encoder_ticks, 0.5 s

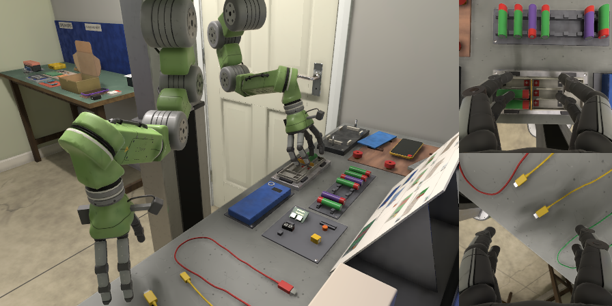R joints 71 -16 68 64 69 -155 51, 220 -570 82, 3 2 -100, 58 -82 0, 126, tips 18 -74 147, 18 74 147, -18 74 147, -18 -74 147. L joints -30 -62 75 93 24 -102 140, 376 64 59, 39 -7 -92, -19 -98 -1, 74, tips 18 45 146, 18 -45 146, -18 -45 147, -18 45 147. Torso joints 728. Base. Camera 638 -876 537, -46 77 -44, 87 50 -3
2853,1861,2824,2771,2828,282,2631,126,18,-74,147,18,74,147,-18,74,147,-18,-74,147,1703,1346,2906,3102,2319,887,3641,74,18,45,146,18,-45,146,-18,-45,147,-18,45,147,728,0,0,2048

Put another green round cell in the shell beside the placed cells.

2853,1855,2838,2759,2823,287,2627,126,18,-74,147,18,74,147,-18,74,147,-18,-74,147,1729,1445,2900,3051,2423,853,3453,74,18,45,147,18,-45,147,-18,-44,147,-18,44,147,726,0,0,2048
